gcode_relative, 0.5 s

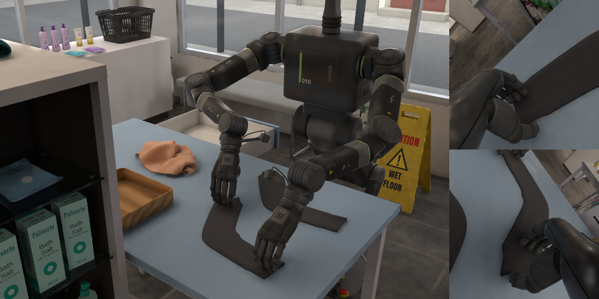R 544 -18 820, 0 0 -100, 89 45 0, 50, tips 15 14 125, 21 79 125, 4 79 125, -12 80 122, -28 82 109. L 713 238 819, 0 0 -100, -99 12 0, 50, tips 15 -14 125, 21 -79 125, 4 -79 125, -12 -80 122, -28 -82 109. Base. Camera 1556 760 1557, -71 -57 -41, -62 78 0

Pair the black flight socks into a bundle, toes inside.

T1 G91 G1 X0.2 Y0.0 Z-2.9 A0.0 B0.0 C0.0 S50.1
T2 G91 G1 X0.0 Y0.3 Z-1.3 A0.0 B0.0 C0.0 S49.6
